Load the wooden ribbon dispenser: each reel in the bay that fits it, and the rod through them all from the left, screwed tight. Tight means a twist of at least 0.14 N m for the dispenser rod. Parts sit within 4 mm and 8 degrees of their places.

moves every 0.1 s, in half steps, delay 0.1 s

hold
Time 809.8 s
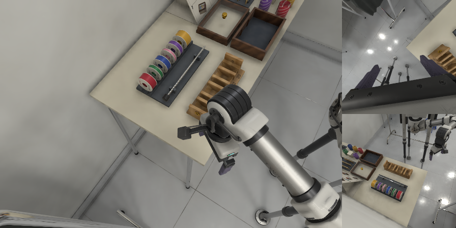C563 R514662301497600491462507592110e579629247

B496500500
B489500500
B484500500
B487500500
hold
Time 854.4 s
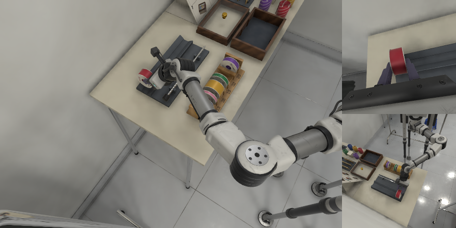C563 R461698390442573537554501584034e535646289

R569424508498500496500
R595456510498500496500
R607480511498500496500
R614498512498500496500
R616500513497500495500e509474495
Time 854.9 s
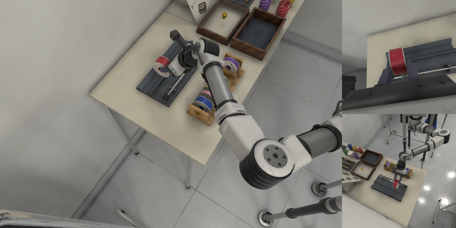C563 R482685393444575536554501584034e539634286

R616502513497500495500e507472501
R616500513497500495500e505472506
R616502513497500495500
R615502514497500495500
R617502514497500495500e487502527
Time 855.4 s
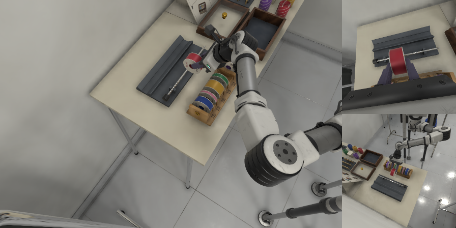C563 R511685396447578534554500584034e541628286

R615504514e480516531
R609514512498500496500e478516540
R598526511498500496500
R567534508498500496500
R533534503
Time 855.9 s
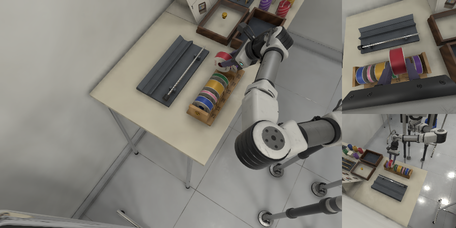C563 R536687399449579533554500584034e537629295

R512522501
hold
R500500500
hold
R500502500
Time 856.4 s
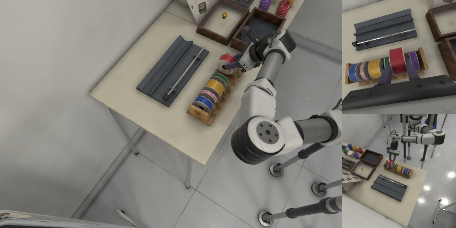C563 R540692399450580532554500584034e535630298

R500514500
R500530500
R500540500
R501544502
R500544500
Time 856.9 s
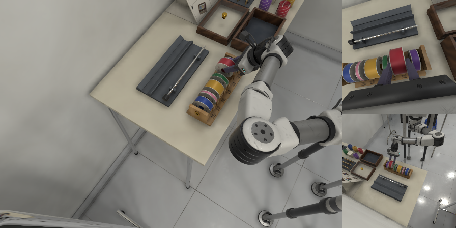C563 R540698399450580532554500584034e534633299

R502540499
R502534499
R503528501500500500510
R500518500
hold
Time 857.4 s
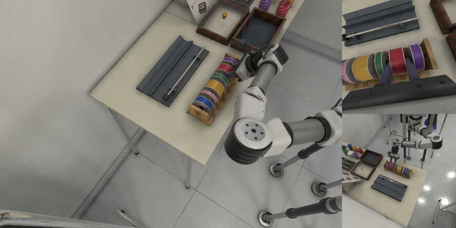C563 R540707399449580532554500584034e532639301

hold
hold
hold
R502482499
R504462495e509470491
R504434489502496499500
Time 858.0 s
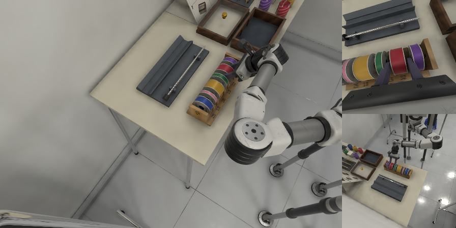C563 R541705399450580532554500584044e532639301

R496420484506490495492
R469438475514474488500
R440470466520458483500
R421496459527448477500
R417506459528444477500
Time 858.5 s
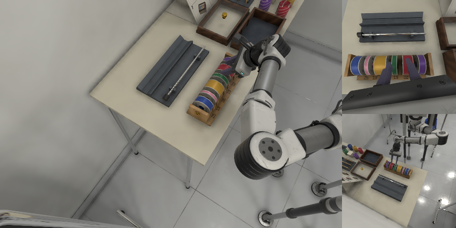C563 R533692393450581531534486593036e537634291

R417510459528444477500
R417510459528444477500
R414510459528444477500
R415510460528444477500e516542465
R417510459528444477500e514538475
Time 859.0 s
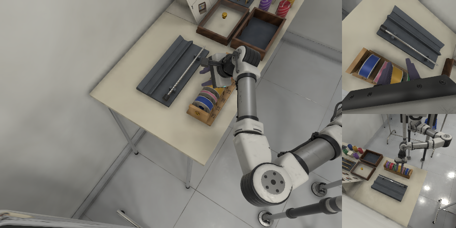C563 R512694382453584528482460590036e541647277

R417510459528444477500
R415512460527444477500
R415518465527446477500
R418540479522456482500
R426560495516468487500
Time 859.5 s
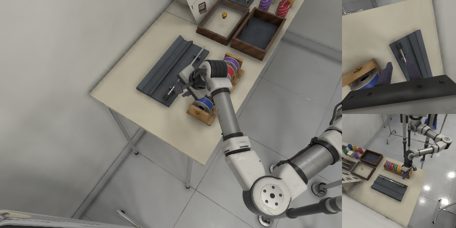C563 R493697373457586527439451561036e544658272

R447562507508482494500
R470546511
R488524508
hold
hold
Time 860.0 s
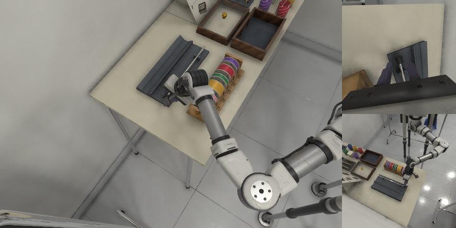C563 R481709374458587527427450547036e542666276

hold
R497506504
R492516506
R488526508
R485530510
R487526509
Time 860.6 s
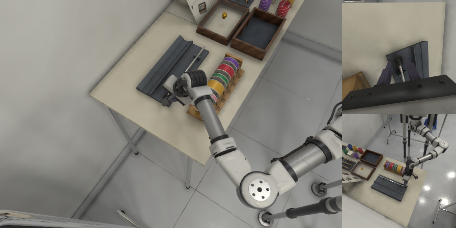C563 R479712375458587527427450547036e541668277

R488520506
hold
R498504501
hold
R500500500500500500463
hold
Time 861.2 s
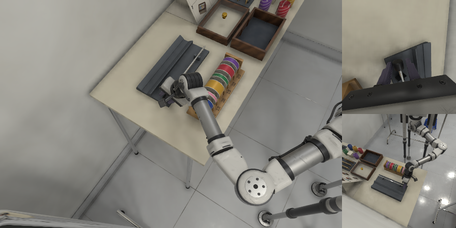C563 R477716376458587527427450547036e541670279

R500500500
hold
hold
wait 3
R491500487502500504500
R480500470505500504500
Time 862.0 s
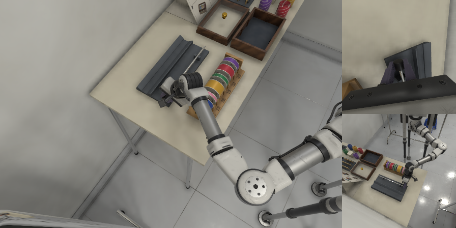C563 R477717376458587527427450547024e541670279

R459500442506500508500
R447500422508500512500
R438498408511500517500e546514441
R434494406512500519500
R435488403511498517500
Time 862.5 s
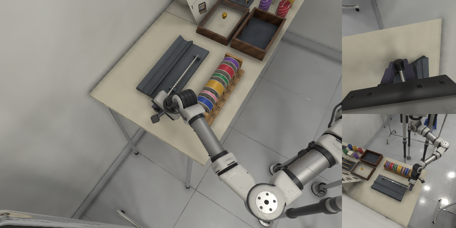C563 R467717361451581532432442544024e548673269

R436482405508498512500
R438476404505500506500
R442472404502500504500
R455478397
R470488392
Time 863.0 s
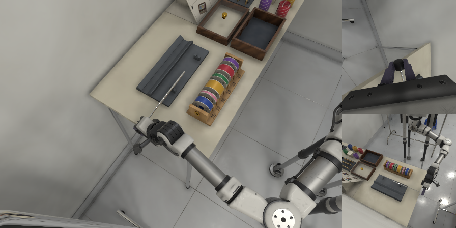C563 R451712337444575537438433541024e556674261

R483496387502498499500
R489500386
R493502385502500499500
R498502386
R514502394
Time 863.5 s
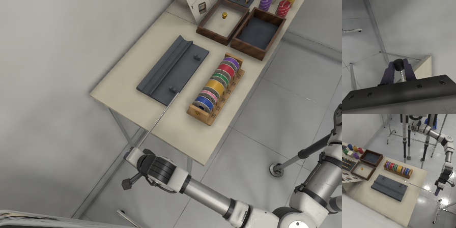C563 R447711308444574537438433540024e563674254

R529500407
R545500421
R552500435
R547500451
R536502470
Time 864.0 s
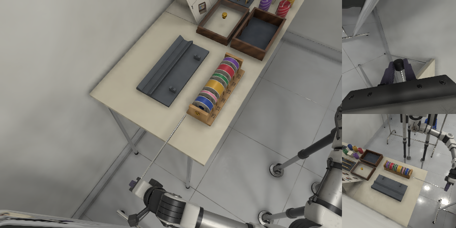C563 R455711286444574537438433540024e575676247

R520502487
hold
hold
R500498500
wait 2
R505500506
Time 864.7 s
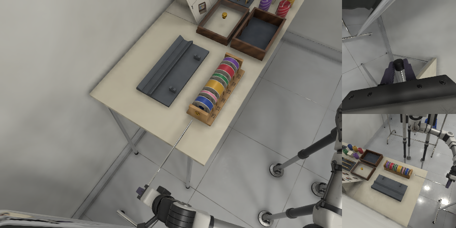C563 R460711282444574537437433540024e580677244

R512500514
R515500521
R515498521502502499500
R514498520
R514498518
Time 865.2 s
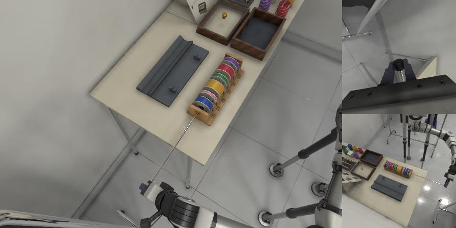C563 R462711285444574537438433540024e582678244

R511500517
R509500513
R506500508
hold
hold
